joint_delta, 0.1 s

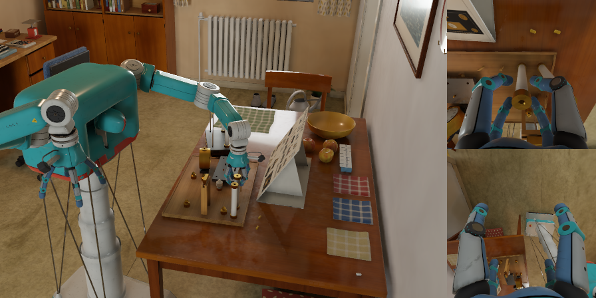R joints 87 101 -59 99 112 -111 -115, 360 -483 1209, -1 0 -100, -76 65 1, 126, tips 0 -73 123, 72 0 123, 0 72 123, -72 0 123. L joints 70 34 -65 70 -104 87 15, 547 179 893, -1 1 -100, 84 -54 -1, 41, tips 0 27 123, 27 0 123, 0 -28 123, -28 0 123. Torso joints 477. Base. Camera 1064 -1227 1847, -33 81 -48, 92 39 2

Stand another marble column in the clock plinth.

L500500500500500500500492t500493500i492500500m500507500r508500500
